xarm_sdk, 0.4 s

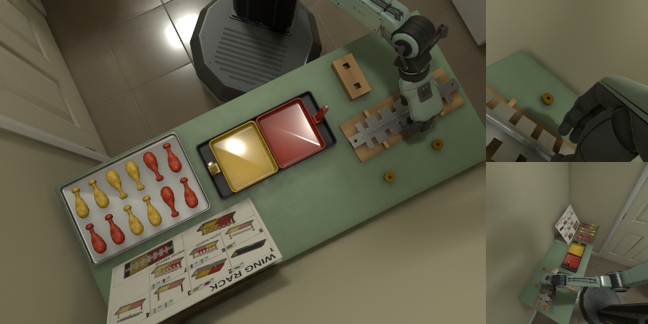R 337 520 931, 1 0 -100, 67 74 0, 27, tips 20 33 148, 27 79 150, 6 80 149, -16 80 146. Base. Camera 720 199 2028, -11 -5 -99, -31 95 -1
arm.set_servo_cartesian([336.8, 520.4, 930.9, 179.8, 0.4, 137.7])
arm.set_gripper_position(199)
arm.move_thumb(19.8, 33.5, 148.1)
arm.move_index(26.9, 79.5, 149.8)
arm.move_middle(5.6, 79.6, 149.2)
arm.move_ring(-16.2, 80.2, 145.7)
base.move(0.0, 0.0, 0.0)

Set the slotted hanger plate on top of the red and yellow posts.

arm.set_servo_cartesian([331.0, 523.3, 929.0, 179.8, 0.0, 137.8])
arm.set_gripper_position(204)
arm.move_thumb(19.9, 32.9, 148.2)
arm.move_index(26.9, 79.8, 149.8)
arm.move_middle(5.6, 79.3, 150.2)
